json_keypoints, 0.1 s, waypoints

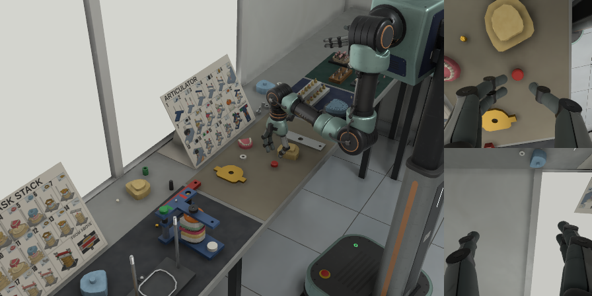R 474 -244 1135, 97 4 -25, -7 99 -12, 126, tips 0 -75 146, 12 74 147, -12 74 147. L 357 256 874, 0 1 -100, -99 11 0, 35, tips 0 27 145, 12 -25 147, -12 -26 147. Base. Camera -594 1484 2019, 57 -57 -59, -71 -71 0
{"right": {"points": [357.3, -248.7, 1164.3, 478.6, -316.6, 1143.7, 468.5, -171.9, 1126.0], "thumb": [0.0, -74.9, 145.6], "index": [11.5, 73.7, 146.7], "middle": [-11.5, 73.7, 146.7]}, "left": {"points": [357.6, 255.7, 994.0, 329.6, 259.4, 874.1, 384.5, 253.3, 873.8], "thumb": [0.0, 26.9, 145.3], "index": [11.5, -25.4, 146.6], "middle": [-11.5, -25.6, 146.8]}, "base": [0.0, 0.0, 0.000]}

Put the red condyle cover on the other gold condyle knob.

{"right": {"points": [357.5, -249.2, 1165.0, 478.8, -316.7, 1143.8, 468.2, -172.1, 1125.8], "index": [11.5, 73.6, 146.8], "middle": [-11.5, 73.6, 146.8]}, "left": {"points": [355.2, 255.2, 973.9, 327.8, 259.4, 853.9, 382.7, 253.2, 853.9], "index": [11.5, -25.5, 146.1], "middle": [-11.5, -25.7, 146.2]}, "base": [0.1, -0.1, 0.000]}
